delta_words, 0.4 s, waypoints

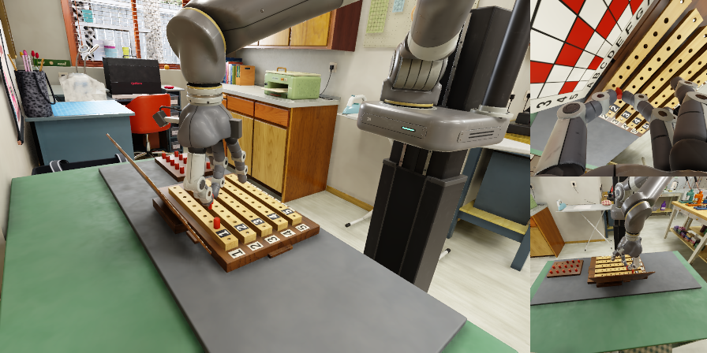R -94 247 520, 2 100 8, 31 -8 95, 6, tips 0 -15 175, 30 94 176, 0 14 177, -30 94 177. Camera 362, 2 37 93, 100 -6 0

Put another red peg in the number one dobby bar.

R right 2 down 15 near 7 tipaway 0 close 6t500528485i500500500m500456472r500500500
